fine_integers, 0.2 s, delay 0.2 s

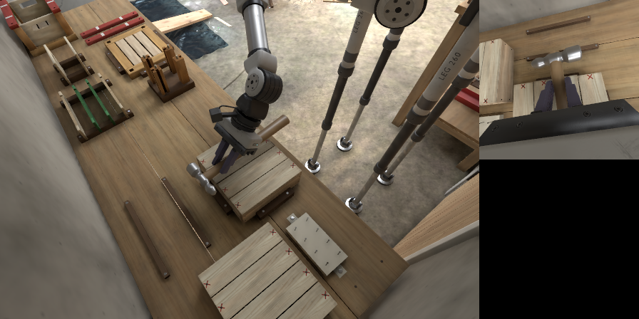R 793 -12 111, 66 4 -75, 7 -100 0, 23. Base. Camera 932 329 686, -27 -47 -84, -81 59 -7
79279,-1203,11051,-29168,-974,-10971,2308,0,0,0

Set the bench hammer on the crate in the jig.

79537,-661,11400,-27904,-4874,-10470,0,4,-13,-1
